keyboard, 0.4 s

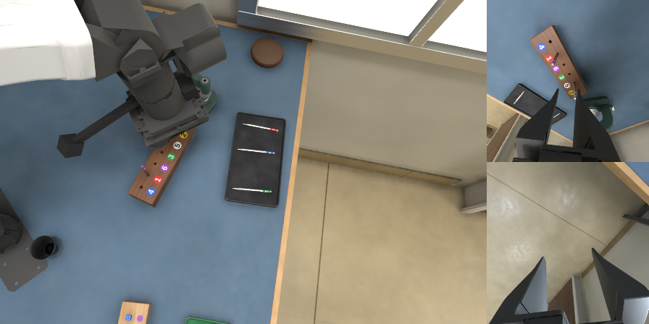R 264 493 -181, 0 100 3, -55 -2 84, 75. L -108 505 212, 11 99 5, -43 1 90, 30. Camera 1372, 8 94 32, 100 -8 0

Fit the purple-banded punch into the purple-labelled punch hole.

L> a8 f1 s14 e15
